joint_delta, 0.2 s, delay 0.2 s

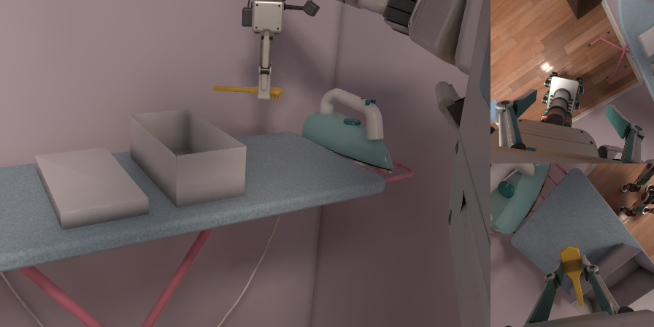R joints 93 78 -77 54 -145 128 -84, 443 -807 1042, 0 -1 -100, -23 97 0, 37. L joints 132 4 -84 90 -89 119 -129, 340 -48 1270, 0 0 -100, 0 -100 0, 144. Torso joints 310. Camera 174 248 1281, 26 -90 -35, -96 -29 4

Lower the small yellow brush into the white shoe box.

R510480475555532493251464 L500500500500500500500500
